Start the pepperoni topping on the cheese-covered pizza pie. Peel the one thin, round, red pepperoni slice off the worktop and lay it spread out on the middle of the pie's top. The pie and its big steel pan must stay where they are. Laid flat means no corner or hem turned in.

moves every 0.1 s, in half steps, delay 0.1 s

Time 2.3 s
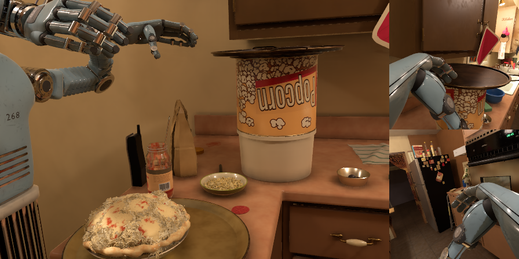C514 R466500397578559522540480411108t516523626i525655627m507655627r489656622l472656603e393476352 L487502510556568452419530449108t516477626i525345627m507345627r489344622l472344603e410525572

hold
Ri499500500m500498500
Ri497500500m499478502r500488503l500497502
Ri494500500m498444491r499453501l502470515
Ri493500500m500429471r500422477l507429508
Rm502443455r502427450l509414472
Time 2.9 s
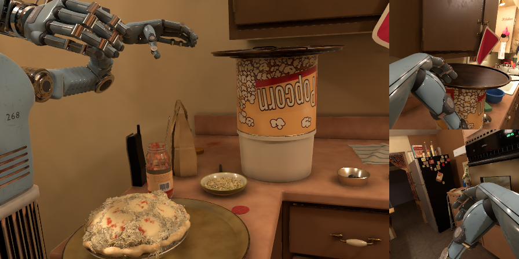C514 R466500397578559522540480411087t516523626i519655627m505597617r488603620l475618619e393476352 L487502510556568452419530449108t516477626i525345627m507345627r489344622l472344603e410525572

Rr502460454l504444448
Ri499500500m501491484r502488474l502480459
Rt500499500m500498495r501498493l500499481
Rt500499499m500499498r500499497l501499494
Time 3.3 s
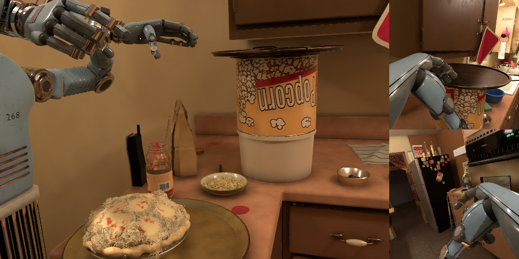C514 R466500397578559522540480411074t516522627i516655627m507569582r491563573l479561566e393476352 L487502510556568452419530449108t516477626i525345627m507345627r489344622l472344603e410525572

Rt500502500i500496500r500500498l501500495
R507508507498498502500t500518501i500488500
R516520515495494503500t500512500i500488500
R529536525493490507500t500509500i500488500 L500500500
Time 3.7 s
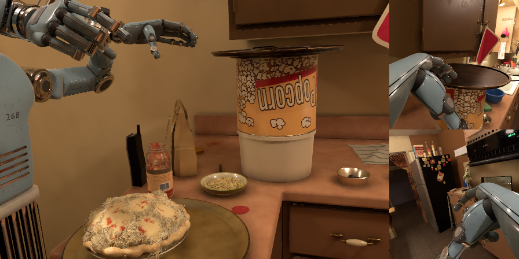C514 R469503399576561523543479412054t516536627i516643627m507569581r491563571l479561563e395477352 L487502510556568452419530449108t516477626i525345627m507345627r489344622l472344603e410525572

R539548534491486509500t500508500i500488500
R548558542488484510500i500488500
R553564547488482512500i500488500e547522523
R555568551486478512500t500505499i500488500e544522527
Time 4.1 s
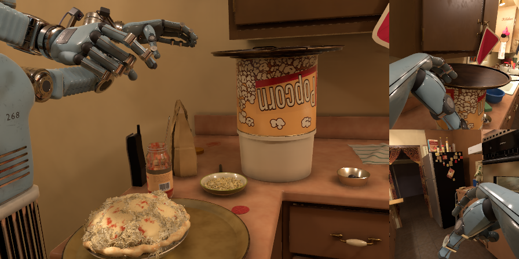C514 R478515408569568526554476419041t516542628i516629627m507569581r491563571l479561563e405481357 L487502510556568452419530449108t516477626i525345627m507345627r489344622l472344603e410525572

R555570551486478512500t500510500i500495500e544528527
R555570551486478514500t500512500i500495500e544530529
R555570551486476514500t500512500e540530528
R555570551484476514500t499500500i500497500e538528530
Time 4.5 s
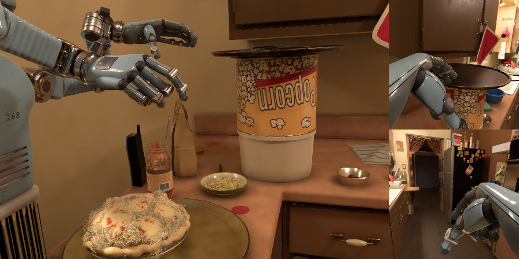C514 R490531419557578528569474433025t517553628i516621627m507569582r491563571l479561563e415488364 L487502510556568452419530449108t516477626i525345627m507345627r489344622l472344603e410525572

R555572549484476514500t499500500i500496500m500499497r500500497l501500497e538534532
R555572551484476514500t499500500i500499500m500499500r499500500l501500500e535532534
R553574551484476514500t500504500i500498500m500499498r500500499l501500499e533530535
R553574551484476514500m500499496r500500498l501500498e531532535
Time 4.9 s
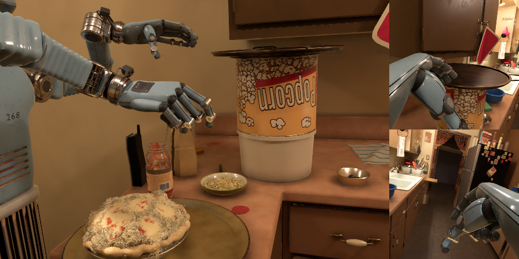C514 R501548430543587526582475449024t516553628i516618627m507569581r491563570l479561562e423494372 L487502510556568452419530449108t516477626i525345627m507345627r489344622l472344603e410525572

R553574551484474514500t500502500i500501500m501500500r500500501l501500501e530530541
R551576548483474516500i500501500m500500501
R547576548483474516500t499501500i500499500m500499498r499500499l500500499
R545578548483474516500t499500500i500501500m500499500r500500501l500500501
